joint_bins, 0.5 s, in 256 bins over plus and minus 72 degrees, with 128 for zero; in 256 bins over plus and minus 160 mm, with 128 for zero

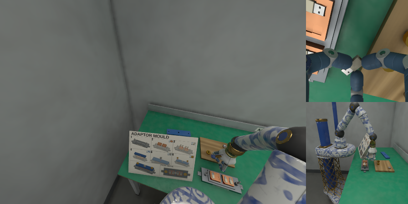R joints 17 36 9 117 -11 28 -2, 461 -72 70, 0 0 -100, 100 4 0, 15, tips 0 -16 132, 13 8 132, -14 8 132. Torso joints 577. Base. Camera 15 191 813, 68 37 -63, 48 -88 0

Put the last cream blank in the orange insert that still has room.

149 125 150 142 99 123 56 21 128 128 128 128 127 127 127 128 129 128 128 128 128
